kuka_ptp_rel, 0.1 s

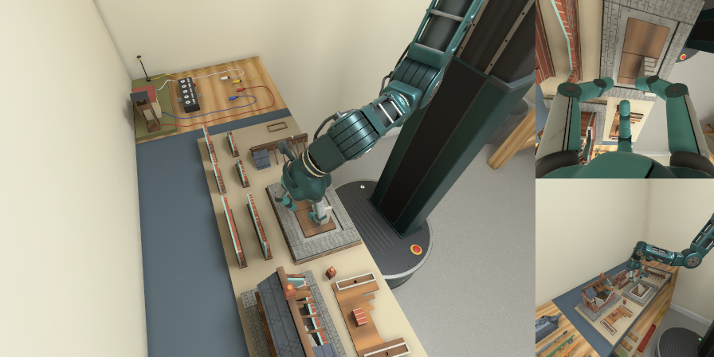R joints -22 17 90 -29 -84 -135, 492 111 126, -7 -2 -100, -89 46 5, 38, tips 0 -28 152, 23 13 152, -24 14 152. Torso joints 799. Base. Camera 707 403 705, -24 -55 -80, -90 44 -4

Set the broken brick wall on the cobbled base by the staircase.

PTP_REL {A1 0.41, A2 -1.42, A3 0.87, A4 -2.06, A5 2.38, A6 4.79}
GRIP(36.6)
SET_thumb({thumb_x 0.0, thumb_y -3.5, thumb_z 1.7})
SET_index({index_x 4.9, index_y 2.8, index_z 2.4})
SET_middle({middle_x -4.0, middle_y 1.8, middle_z 1.7})
